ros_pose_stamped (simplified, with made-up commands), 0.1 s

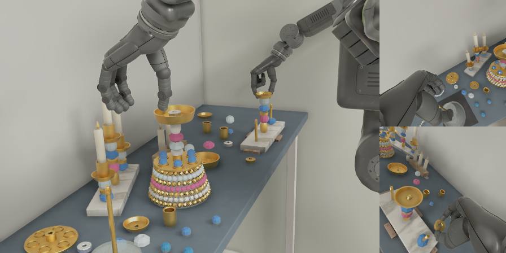R 370 -434 123, -7 18 -98, 92 38 0, 12, tips 15 28 124, 16 65 125, 6 45 63, -10 43 56, -22 41 51. L 326 433 337, 0 -20 -98, -100 0 -1, 47, tips 15 -16 124, 21 -78 126, 4 -78 125, -12 -78 122, -27 -80 109. Base. Camera -25 1019 518, 40 -86 -32, -91 -41 -5
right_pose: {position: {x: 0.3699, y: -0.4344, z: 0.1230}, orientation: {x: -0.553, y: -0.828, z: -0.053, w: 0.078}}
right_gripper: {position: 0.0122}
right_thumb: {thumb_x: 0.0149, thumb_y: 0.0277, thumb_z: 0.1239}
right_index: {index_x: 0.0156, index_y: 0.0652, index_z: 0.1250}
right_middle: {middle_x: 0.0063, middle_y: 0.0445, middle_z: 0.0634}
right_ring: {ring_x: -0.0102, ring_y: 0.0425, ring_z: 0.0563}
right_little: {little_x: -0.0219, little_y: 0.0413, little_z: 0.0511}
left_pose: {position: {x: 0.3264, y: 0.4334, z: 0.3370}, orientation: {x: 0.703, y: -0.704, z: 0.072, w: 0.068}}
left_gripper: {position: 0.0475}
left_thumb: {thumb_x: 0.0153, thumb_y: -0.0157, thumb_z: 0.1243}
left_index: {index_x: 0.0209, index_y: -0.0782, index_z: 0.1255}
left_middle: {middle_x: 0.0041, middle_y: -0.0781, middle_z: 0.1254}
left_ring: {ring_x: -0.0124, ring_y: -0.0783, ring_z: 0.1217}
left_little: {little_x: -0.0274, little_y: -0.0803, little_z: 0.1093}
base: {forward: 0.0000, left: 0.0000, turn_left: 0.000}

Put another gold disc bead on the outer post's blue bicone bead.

right_pose: {position: {x: 0.3576, y: -0.4385, z: 0.1159}, orientation: {x: -0.554, y: -0.827, z: -0.056, w: 0.082}}
right_gripper: {position: 0.0000}
right_thumb: {thumb_x: 0.0159, thumb_y: 0.0367, thumb_z: 0.1219}
right_index: {index_x: 0.0166, index_y: 0.0572, index_z: 0.1230}
right_middle: {middle_x: 0.0063, middle_y: 0.0455, middle_z: 0.0624}
right_ring: {ring_x: -0.0103, ring_y: 0.0427, ring_z: 0.0560}
right_little: {little_x: -0.0219, little_y: 0.0423, little_z: 0.0511}
left_pose: {position: {x: 0.3268, y: 0.4337, z: 0.3369}, orientation: {x: 0.703, y: -0.704, z: 0.072, w: 0.069}}
left_gripper: {position: 0.0477}
left_thumb: {thumb_x: 0.0154, thumb_y: -0.0155, thumb_z: 0.1243}
left_index: {index_x: 0.0209, index_y: -0.0784, index_z: 0.1256}
left_middle: {middle_x: 0.0041, middle_y: -0.0782, middle_z: 0.1253}
left_ring: {ring_x: -0.0124, ring_y: -0.0781, ring_z: 0.1217}
left_little: {little_x: -0.0274, little_y: -0.0801, little_z: 0.1093}
base: {forward: 0.0000, left: -0.0001, turn_left: 0.000}
